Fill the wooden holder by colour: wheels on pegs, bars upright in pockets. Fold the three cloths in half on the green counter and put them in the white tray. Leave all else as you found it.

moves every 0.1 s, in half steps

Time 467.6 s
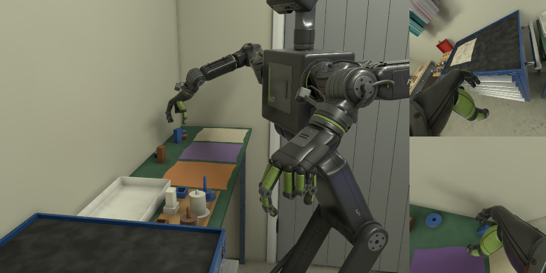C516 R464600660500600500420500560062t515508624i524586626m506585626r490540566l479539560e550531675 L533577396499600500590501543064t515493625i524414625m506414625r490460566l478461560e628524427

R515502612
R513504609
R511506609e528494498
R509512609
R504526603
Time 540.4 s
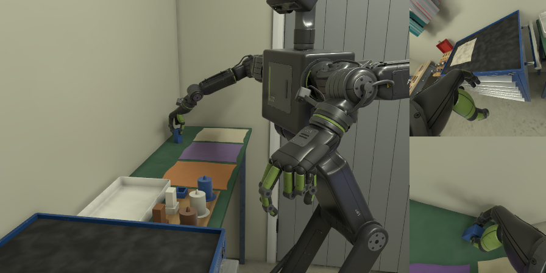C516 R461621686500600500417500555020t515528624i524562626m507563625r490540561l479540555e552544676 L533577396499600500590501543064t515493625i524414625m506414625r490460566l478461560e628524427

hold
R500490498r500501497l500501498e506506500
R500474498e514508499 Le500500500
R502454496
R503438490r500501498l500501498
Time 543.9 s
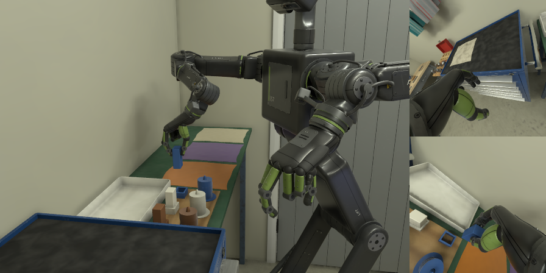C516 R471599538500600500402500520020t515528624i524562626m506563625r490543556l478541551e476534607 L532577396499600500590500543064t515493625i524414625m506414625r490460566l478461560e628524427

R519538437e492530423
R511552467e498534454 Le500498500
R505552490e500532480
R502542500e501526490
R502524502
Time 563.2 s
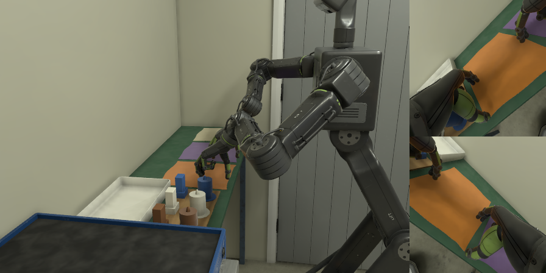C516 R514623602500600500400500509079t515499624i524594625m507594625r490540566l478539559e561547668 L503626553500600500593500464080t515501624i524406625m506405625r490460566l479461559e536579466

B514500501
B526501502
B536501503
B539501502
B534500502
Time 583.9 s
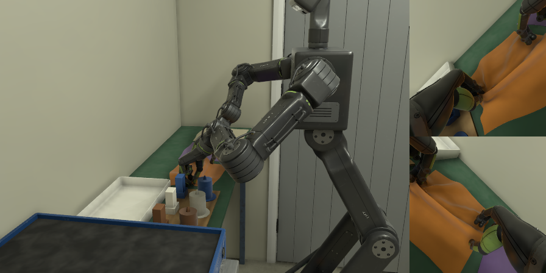C516 R494630605499600500400499508040t515520624i523575625m506575625r490540563l479539557e541553670 L483632556500600501593500464000t514459623i523448626m502450623r490457556l478458551e519582470

hold
Rr500500501l500500501
Rt500505500i500495500m500496500r500500501
hold
Rm500496500
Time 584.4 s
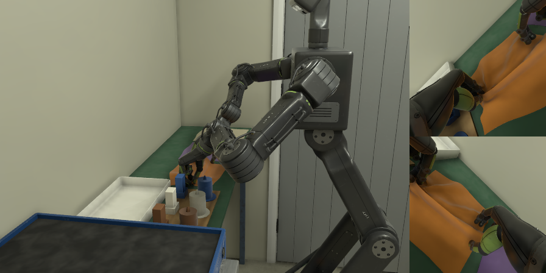C516 R494630605499600500400499508041t515519624i523575625m506575625r490540566l479539559e541552670 L483632556500600501593500464000t514459623i523448626m502450623r490457556l478458551e519582470

Rt500504500i500495500m500496500
Ri500495500m500496500
Rt500503500i500495500m500496500
Rt500503500i500495500m500496500
Rt500503500i500495500m500496500
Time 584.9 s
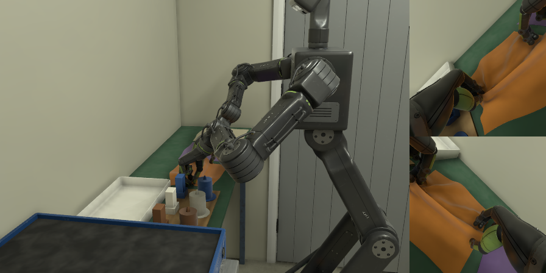C516 R494630605499600500400499508030t515523624i523568625m506570625r490540566l479539559e541552670 L483632556500600501593500464000t514459623i523448626m502450623r490457556l478458551e519582470

Rt500503500i500495500m500496500
Rt500503500i500495500m500496500
Rt500503500i500495500m500496500
Rt500503500i500495500m500496500
Rt500498500i500495500m500496500
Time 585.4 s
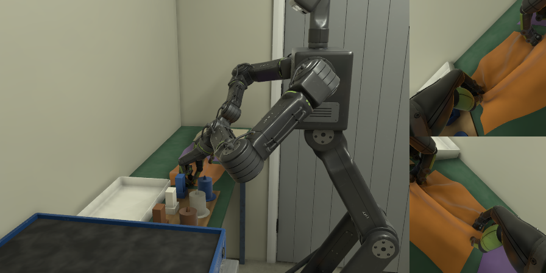C516 R494630605499600500400499508020t515527624i523561626m506564625r490540566l479539559e541552670 L483632556500600501593500464000t514459623i523448626m502450623r490457556l478458551e519582470

Ri500495500m500496500
Ri500495500m500496500
Ri500494500m500496500
Ri500494500m500496500
Ri500494499m500496500
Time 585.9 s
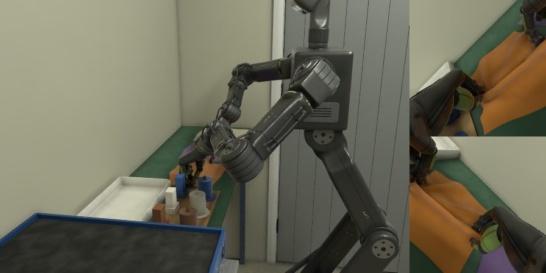C516 R494630605499600500400499508015t515524624i524552626m506557625r490540566l479539559e541552670 L483632556500600501593500464000t514459623i523448626m502450623r490457556l478458551e519582470

Ri500494499m500496500
Ri500495499m500496500
Rm500495500
Rm500495500
Rm500495500
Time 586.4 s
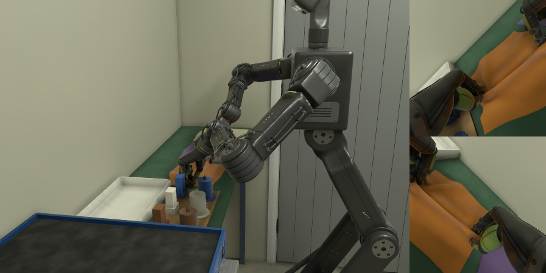C516 R494630605499600500400499508009t515524624i524547625m506551625r490540566l479539559e541552670 L483632556500600501593500464000t514459623i523448626m502450623r490457556l478458551e519582470

Rm500495500
Rt500510499i499497499m500497499
Rt502525493i496490495m499492494r500500498l500500498
Rt504538485i494484492m498486490r500500497l501500497
Rt505537483i494484491m498484489
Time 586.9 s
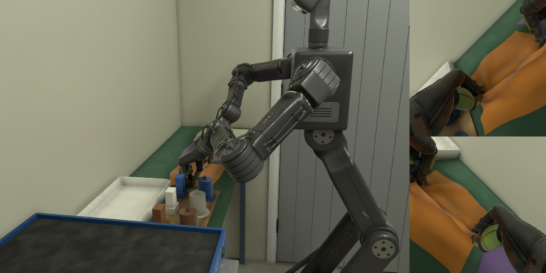C516 R494630605499600500400499508001t515531623i521545624m505547624r490540564l479539558e541552670 L483632556500600501593500464000t514459623i523448626m502450623r490457556l478458551e519582470

Rm499484490r500500497l501501497
Rt505537483m498483490r500500497
Rt504538482m497482489l500500498
Rr500500497l500500498
Rm497481488l500500498
Rt504539482i493484491r500501497l500501498
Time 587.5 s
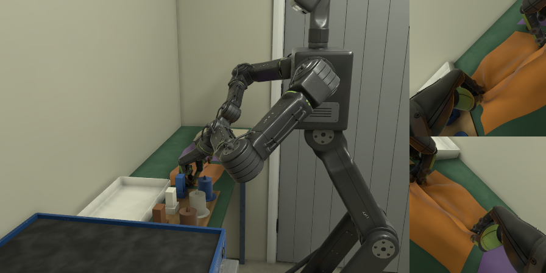C516 R494630605499600500400499508000t516531624i524545624m507547625r491540559l479540553e541552670 L483632556500600501593500464000t514459623i523448626m502450623r490457556l478458551e519582470

Rl500501498
R502502498
Rt504539481r499501499l500501499
R502502500r499501499l500501499
hold
Rr500501499
Rr500502499
L500498498
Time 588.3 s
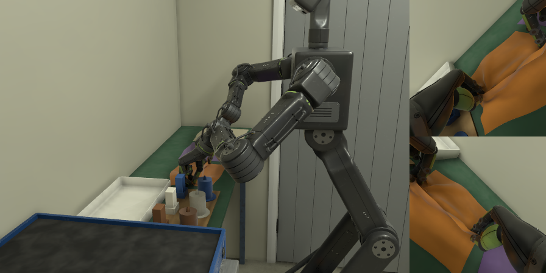C516 R494630605499600500400499508000t516532624i524546624m507548626r490543556l478542551e541553670 L483632555500600501593500464000t514459623i523448626m502450623r490457556l478458551e519582470

R502500500 L500496498
R502492500 L500488500
R500482500 L500480500
R500472500 L500472502
R500466500 L500468500
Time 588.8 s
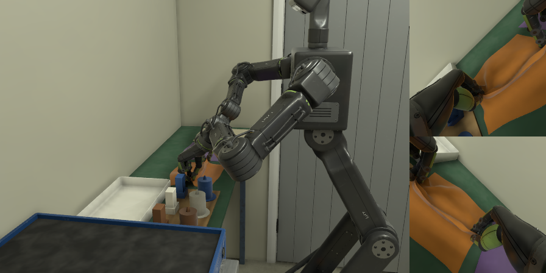C516 R494626605499600500400499508000t516532624i524546624m507547626r490543556l478542551e541551671 L483628555500600500593500464000t514459623i523448626m502450623r490457556l478458551e518581469

R498464500 L500468500
R498464502 L498468502
R498462502e500474504 L496466502
R496464502e498472502 L496468502
R494464502 L496468500
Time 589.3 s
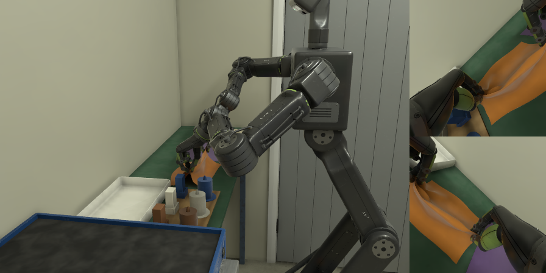C516 R492617605499600500400499508000t516532624i524546624m507547626r490543556l478542551e541545672 L481620556500600500593500465000t514459623i523448626m502450623r490457556l478458551e516578470

R494464502 L494468502
R492464501 L490470503
R490466501 L488470503
R488468503 L486472503
R484468503 L484474505
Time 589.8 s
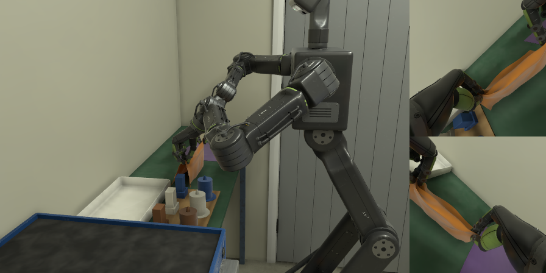C516 R489608606499600500400499508000t516532624i524546624m507547626r490543556l478542551e542540673 L478613557500600501593500464000t514459623i523448626m502450623r490457556l478458551e513575471

R480472504 L482476505
R479474506 L480478504e487482507
R480478504 L480482504
R482482505 L484486505
R486486505 L488488505
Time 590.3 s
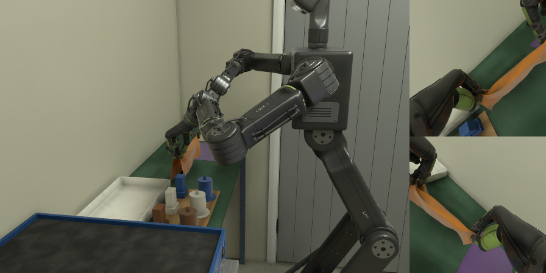C516 R483603607499600499400499508000t516532624i524546624m507547626r490543556l478542551e541537673 L472608558500600500594500465000t514459623i523448626m502450623r490457556l478458551e510572473

R490490503e496488496 L492492503
R496494502 L496494502
hold
hold
hold
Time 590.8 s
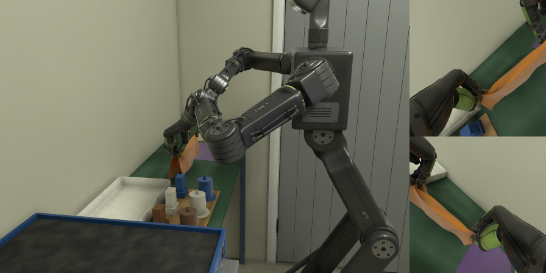C516 R482602607499600499400499508000t516532624i524546624m507547626r490543556l478542551e541535672 L471608558500600500594500465000t514459623i523448626m502450623r490457556l478458551e509571474

hold
hold
hold
hold
hold
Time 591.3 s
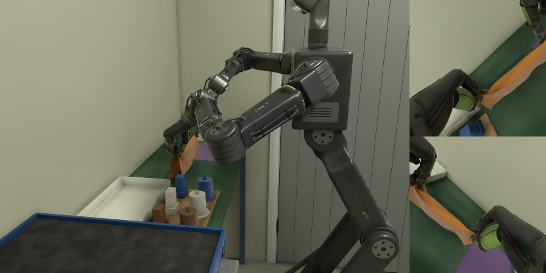C516 R482602607499600499400499508000t516532624i524546624m507547626r490543556l478542551e541535672 L471608558500600500594500465000t514459623i523448626m502450623r490457556l478458551e509571474

hold
hold
hold
hold
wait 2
R496500500500500498500 L498502500
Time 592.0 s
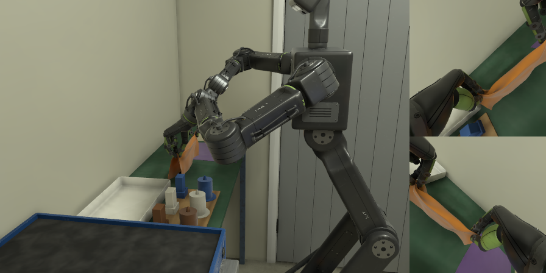C516 R482602607499600499400499508000t516532624i524546624m507547626r490543556l478542551e541535672 L471608558500600500594500465000t514459623i523448626m502450623r490457556l478458551e509571474

R490502501 L492504501498500498500
R484504505500500496500 L488508503498502494500
R479506506500500494500 L484510505498500494500
R473506506499500492500 L477512508496500494500
R469508508499500490500 L473512510497500492500
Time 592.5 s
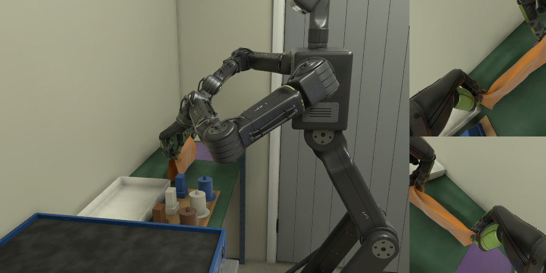C516 R477604609504600499400504508000t516532624i524546624m507547625r490543556l478542551e539535671 L467610559504600499593496464000t514459623i523448626m502450623r490457556l478458551e508571477

R467510509499500490500 L471510510497500492500
R469512510501500492500 L471508510497500492500
R471514508501500492500 L471508510497500492500
R471516508499500492500 L471510508497500492500
R473520508499500492500 L473514508497500492500
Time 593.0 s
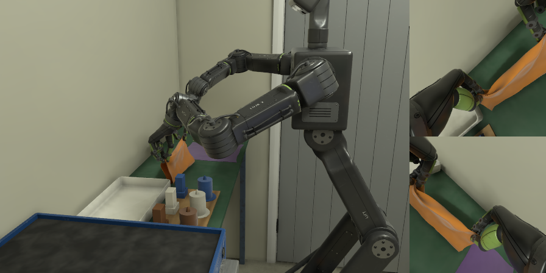C516 R468608611513599499401513508000t516531624i524546624m507547625r490543556l478542551e535537666 L459614562513599495593486465000t514459623i523448626m502450623r490457556l478458551e505571484

R475522506499500492500 L475516508498500494500
R479520506501500492500e482506478 L479516508498500494500
R484516505500500494500 L484514505498500494500
R490512503500500496500 L490510503498500496500
R494510502500500496500 L492506501498500498500
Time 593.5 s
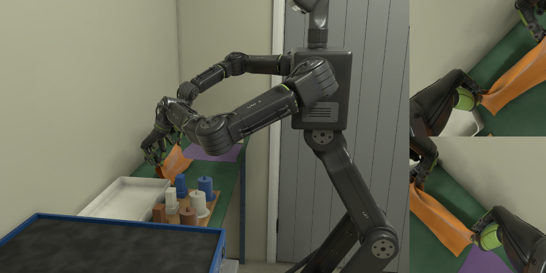C516 R463613613520598499402520508000t516531624i524546624m507547625r490543556l478542551e532539662 L453618563519598493592480465000t514459623i523448626m502450623r490457556l478458551e504571490

L498502502
hold
hold
hold
hold
hold
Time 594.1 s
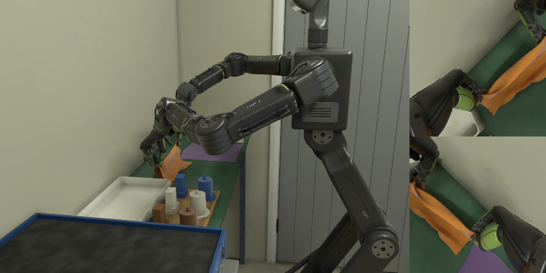C516 R462614613520598499402520508000t516531624i524546624m507547625r490543556l478542551e531540662 L453619564519598493591480465000t514459623i523448626m502450623r490457556l478458551e503571490

R510494497
R521488494
R527488492498500500500
R527492492
R527496494
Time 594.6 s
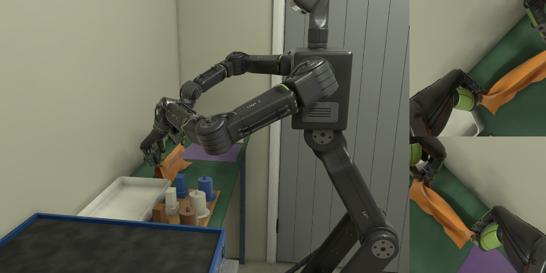C516 R467612612521598498402521508000t516531624i524546624m507547625r490543556l478542551e533539664 L453619564519598493591480465000t514459623i523448626m502450623r490457556l478458551e503571490

R527496494
hold
hold
R502498498
hold
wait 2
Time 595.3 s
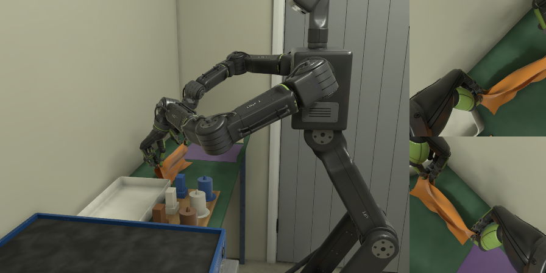C516 R470612611521598498403521508000t516531624i524546624m507547625r490543556l478542551e534539665 L453619564519598493591480465000t514459623i523448626m502450623r490457556l478458551e503571490

R506488498
R508478497
R510476497
R512478497
R516480495
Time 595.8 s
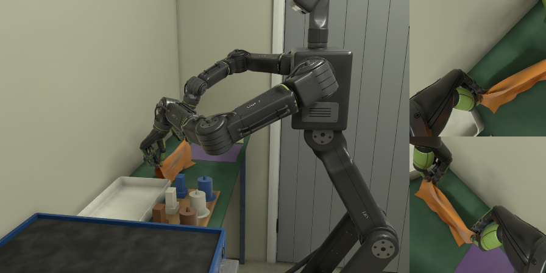C516 R472608610521598498402521508000t516531624i524546624m507547625r490543556l478542551e535537666 L453619564519598493591480465000t514459623i523448626m502450623r490457556l478458551e503571490

R519484493e502486502
R514490495
hold
R502498500
hold
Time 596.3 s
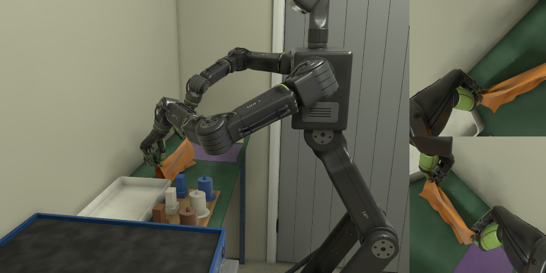C516 R474606609521598498403521508000t516531624i524546624m507547625r490543556l478542551e535535666 L453619564519598493591480465000t514459623i523448626m502450623r490457556l478458551e503571491

L500498498
hold
hold
R502502500 L502498498
R502506500500500498500
R502508498
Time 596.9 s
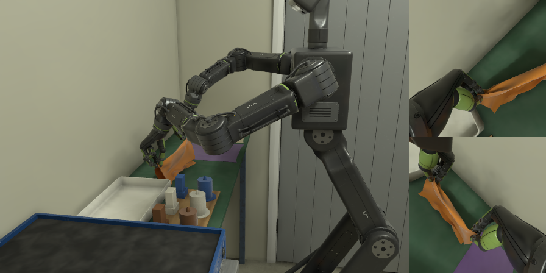C516 R474607609521598498403521508000t516531624i524546624m507547625r490543556l478542551e535535666 L453619564519598493591480465000t514459623i523448626m502450623r490457556l478458551e503571491

R502510498500500496500
R500514500
R500516500500500496500
R500516500
R498516498498500496500 L502498500
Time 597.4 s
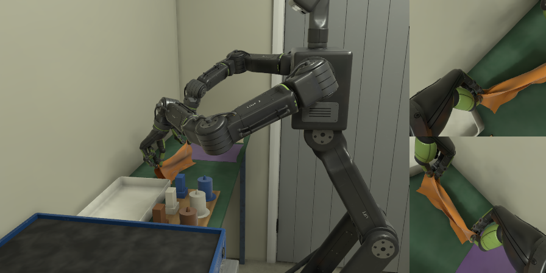C516 R474612609525597498403525508000t516531624i524546624m507547625r490543556l478542551e534537665 L452619563519598493591480465000t514459623i523448626m502450623r490457556l478458551e503571490

R496516498 L500500500500500498500
R494514500500500496500 L498502502
R494512502 L496502502498500498500
R492512501500500496500 L494504502498500496500
R490512501 L492506501498500496500
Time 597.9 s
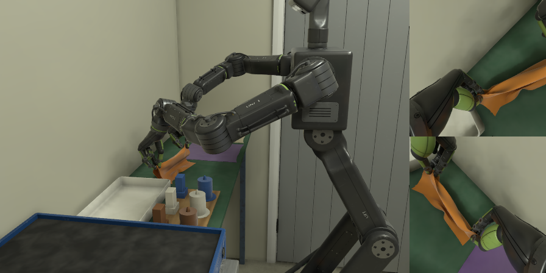C516 R471616610528596498404528508000t516531624i524546624m507547625r490543556l478542551e532540663 L451620564522597492591477465000t514459623i523448626m502450623r490457556l478458551e503570492

R488510501498500496500 L492508501498500496500
R490510501 L492508501498500496500
R490510501500500498500 L492508501498500496500
R490512501500500496500 L494508502
R490512501 L494508502498500496500
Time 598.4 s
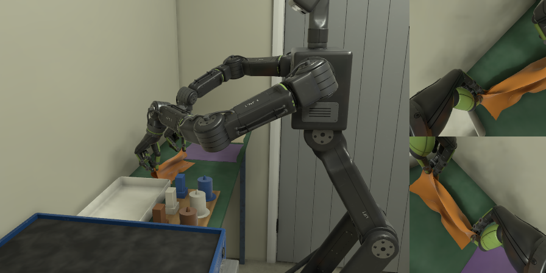C516 R468620610532595497406532508000t516531624i524546624m507547625r490543556l478542551e530542660 L448623564525596490590473466000t514459623i523448626m502450623r490457556l478458551e502570496

R492512503500500496500 L494510502498500496500
R492512503 L494510502498500496500
R492514501500500496500 L494510502498500496500
R492514501 L494510502498500496500
R492512501498500496500 L494510502498500496500
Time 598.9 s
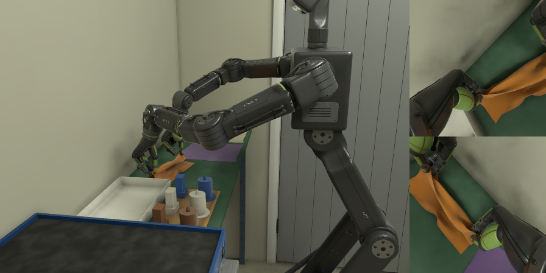C516 R465624611535594498407535508000t516531624i524546624m507547625r490543556l478542551e529545657 L446626565530595489589468466000t514459623i523448626m502450623r490457556l478458551e502570501

R494510502 L496508502
R494510502500500498500 L496506502498500498500
R496508502500500498500 L498506502
R498506500 L500504500500500498500
R500502500 L500502498500500498500
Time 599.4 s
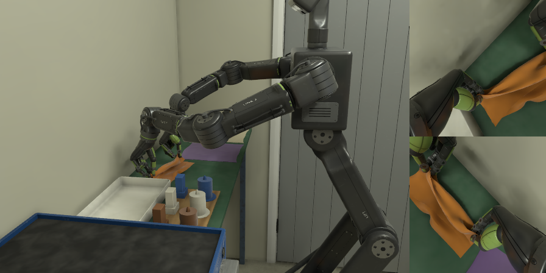C516 R464627611537593497408537508000t516531624i524546624m507547625r490543556l478542551e527548655 L445629565532594488588466466000t514459623i523448626m502450623r490457556l478458551e502570504

hold
hold
hold
hold
R492498501500500498500
R482498505e488500479
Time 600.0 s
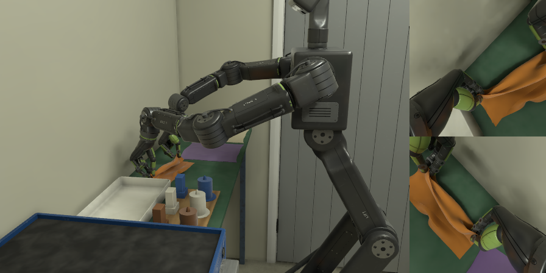C516 R462627612538593497408538508000t516531624i524546624m507547625r490543556l478542551e527548654 L445629565532594488588466467000t514459623i523448626m502450623r490457556l478458551e501570504

R478498504
R477496506
R480498504
R482498505
R490498503
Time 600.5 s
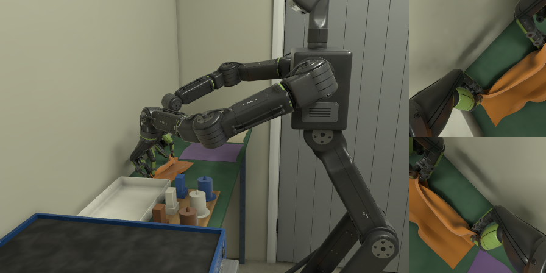C516 R456626613538592497408538508000t516531624i524546624m507547625r490543556l478542551e525549649 L445629565532594488588466467000t514459623i523448626m502450623r490457556l478458551e501570504

hold
R502498500
hold
Rt504539482i493484491m497482488 Lt506470485
R500498500500500504500t502528489i497494496m498493493r500499502l500499501 L502498500502500502500t504482491i498510495m504503497r500501501l500501501
R498496500502500506500t500505498i501514502m500514500r500498505l501498505 L500496500502500506500t502505500i501489501m504486502r500502505l501502503
R498496500502500506500t499486501i501526502m501530502r500496507l500499506 L498496500502500506500t501523502i501479500m502478503r500501506l501502505
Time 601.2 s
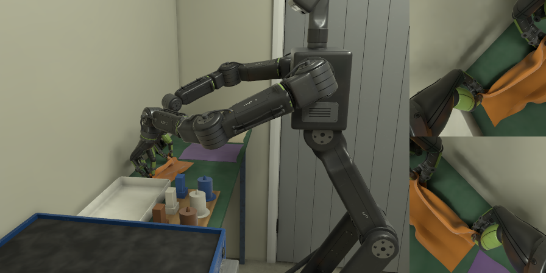C516 R455626613535594498407535508002t516536623i524552625m504554624r490542559l478540554e525549649 L444628565530595488589468466001t516459622i525443626m505443623r490459559l479460553e502570503

R498496500499500508500t499481501i500528501m502524501r500498507l501498507 L498496500504500506500t500527502i499479500m502477503r500501505l500501504
R498498500499500508500m502519499 L498498500504498506500i499482498m501483501l500501503
R498496500501500508500t500493500m501506499r500501503 L498496500503498508500t500509500i499492499m501493500r500500502
R498496500501500508500r500500502l500500501 L500496500501500508500t500502500r500500502l500500502
R498496500501500508500 L500496500502500506500l500500502
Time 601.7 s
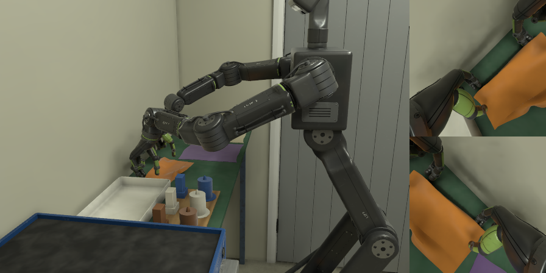C516 R454626614529596498405529508045t515517624i524577626m507577626r490540566l479539559e525548651 L443628566524597491591475466047t515484625i524423625m506423626r490459564l478461557e502571501

L500498500t500499500r500500502
Ll501500502
Lr500501501
Lr500501501
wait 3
R496498502501500510500t500495500i500505500m500505500 L502500498503500510500t500501500i500499500m500499500e501500486
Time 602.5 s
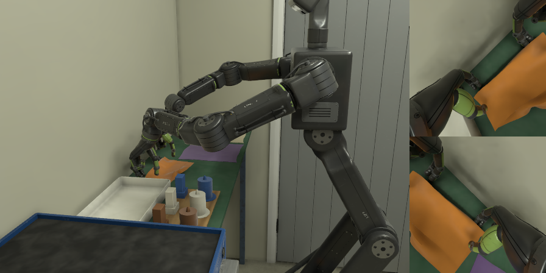C516 R453626614527596498404527508045t515517624i524577626m507577626r490540566l479539559e526548652 L443628566523597491591475466046t515483625i524423625m506423626r490460566l479461560e502572501

R490500501500500520500 L500504498507500519500
R490504501502500524500 L502506496508500521500
R492508499502500526500 L506506496508500521500
R494512500502500526500 L506508496508500521500
R498514498502500524500e506510506 L506506498508500521500
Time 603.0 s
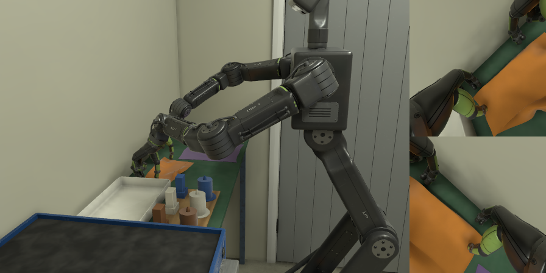C516 R449628614506600500401506508055t515512624i524582626m507582626r490540566l479539559e528550655 L443630565505600498593494465047t515484625i524422625m506422626r490460566l479461560e505575493

R500508498501500514500 L506504498505500512500
hold
hold
hold
R502500500
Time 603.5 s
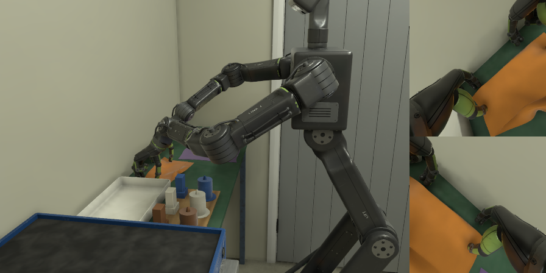C516 R449630614500600500400500508055t515512624i524582626m507582626r490540566l479539559e529550656 L443631566500600500593500464047t515484625i524422625m506422626r490460566l479461560e507577490

L502500500
R504502500
L502502498
R502502500 L502502498
R502502498 L502504498
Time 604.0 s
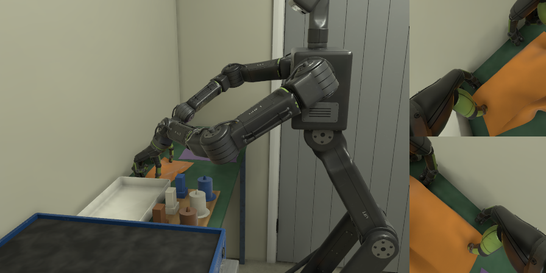C516 R449631614500600500400500508055t515512624i524582626m507582625r490540566l479539559e529551656 L443632565500600500593500464047t516484625i524422625m506422626r490460566l479461560e507577491

R502504498
L502504500t499501500
R506502498t501500500
R510504499
R514504497t501499500
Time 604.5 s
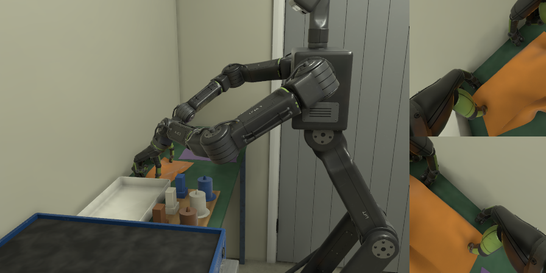C516 R450631614500600500400500508054t515513624i524582626m507583626r490540566l479539559e529551656 L443632566500600500593500464048t515485624i524422625m506422626r490460566l479461560e507577491

R518504497
R520504498
R518504497t501497500m499499499 L502502498
R518504499
R518504499t500496500m499499500
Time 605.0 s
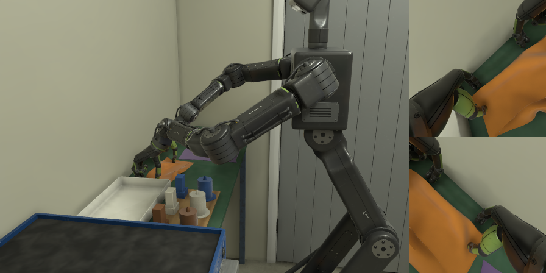C516 R453631614500600500400500508053t516513624i524582626m506582625r490540566l479539559e530551658 L443632566500600500593500464048t515485624i524422625m506422626r490460566l479461560e507577491

R518504499
R518504497m501500501
R514504499t500495500m501500500
R510504499
hold
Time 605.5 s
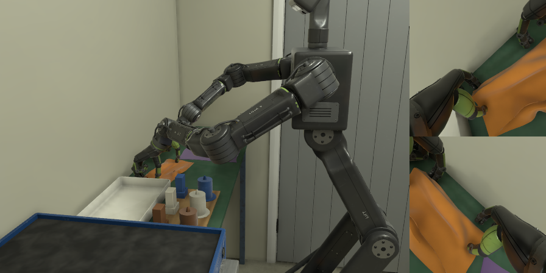C516 R455631613500600500400500508056t515511624i524582626m506583625r490540566l479539559e531551660 L443632566500600500593500464048t515485624i524422625m506422626r490460566l479461560e507577491

Rt499497501m500499500
hold
Rt500504501i500495500m500495500 L504502498t500495500i500505500m500505500
R510504501t500504500m500495500 L506502496
R514504501i500495500m500495500 L510504495t500495500i500505500m500505500
R512504501t500504500i500494500m500495500 L510504495t500495500i500505500m500506500
R510504499t500504500i500495500m500495500 L508504495t500496500i500505500m500505500
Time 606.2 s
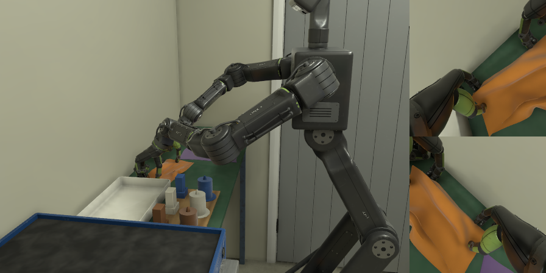C516 R457631613500600500400500508043t515517625i524575626m506576625r490540566l479539559e532551660 L444632565500600500593500464035t515479624i524429625m506429626r490460566l479461560e507578490

R510504499t500504500i500494500m500495500 L508504495t500496500i500505500m500506500
R512504499t500504500i500494500m500495500 L508504495t500496500i500505500m500506500
R510504501t500504500i500494500m500495500 L508504497t500496500i500505500m500506500
R510504499t500504500i500494500m500495500 L508504497t499497500i500505500m500506500
R510506499t500504500i500494500m500495500 L508504497t500497500i500505500m500506500
